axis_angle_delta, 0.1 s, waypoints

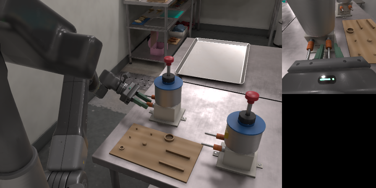R 537 -399 70, -59 -68 -43, -76 65 0, 33. Base. Camera -424 -85 791, 80 -24 -55, -31 -95 -4

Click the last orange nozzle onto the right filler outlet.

position: 0.8 0.8 0.5; rotation: -0.24 0.42 -0.87 0.3
base: 0.0 0.0 0.0
